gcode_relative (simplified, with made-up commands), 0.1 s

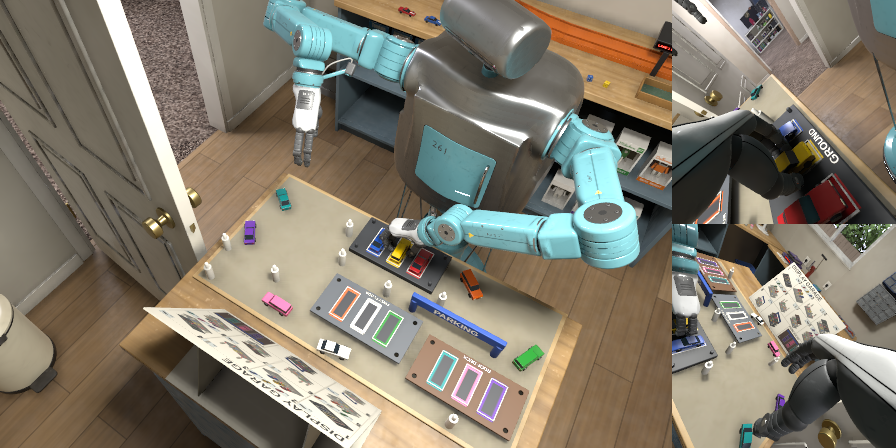R 403 -250 1110, 0 0 -100, 90 44 0, 80, tips 15 0 124, 21 94 125, 4 94 125. L 372 12 901, 1 0 -100, -10 99 0, 29, tips 15 -25 124, 21 -69 125, 4 -67 124. Base. Camera 1009 279 1910, -48 -35 -81, -62 79 2

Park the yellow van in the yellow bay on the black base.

T1 G91 G1 X0.0 Y0.0 Z0.0 A0.0 B0.0 C0.0 S79.7
T2 G91 G1 X-0.4 Y0.1 Z5.9 A0.0 B0.0 C0.0 S30.3
